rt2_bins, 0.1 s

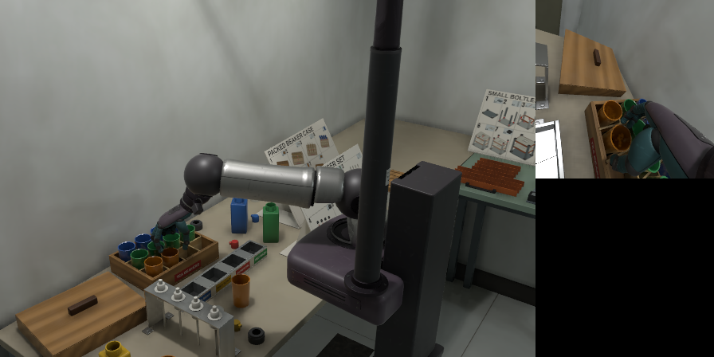R 632 93 115, -1 0 -100, 70 71 0, 56, tips 15 11 124, 24 82 126, 6 82 125, -10 41 65, -21 39 59. Base. Camera -519 1003 1026, 59 -69 -43, -76 -65 0

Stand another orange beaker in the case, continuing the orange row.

0 110 124 131 128 128 125 107 128 128 128 128 128 128 128 128 128 128 128 128 128 128 128 128 128 128
